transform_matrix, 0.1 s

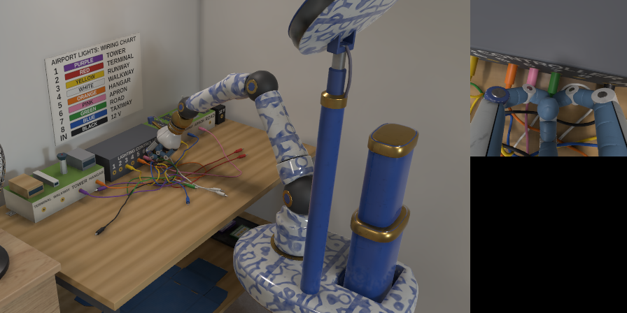R 687 -82 24, 48 16 -86, -25 -92 -31, 10, tips 0 -7 130, 7 9 130, 18 -11 96. Base. Camera -514 1217 960, 49 -74 -46, -82 -57 4
matrix: 0.841 -0.252 0.478 0.687 -0.365 -0.918 0.158 -0.082 0.399 -0.308 -0.864 0.024; gripper: 0.010; thumb: 0.000 -0.007 0.130; index: 0.007 0.009 0.130; middle: 0.018 -0.011 0.096
base: 0.000 0.000 0.000

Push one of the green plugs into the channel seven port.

matrix: 0.843 -0.252 0.475 0.685 -0.364 -0.918 0.159 -0.081 0.395 -0.307 -0.866 0.023; gripper: 0.007; thumb: 0.000 -0.006 0.129; index: 0.006 0.006 0.129; middle: 0.018 -0.011 0.095
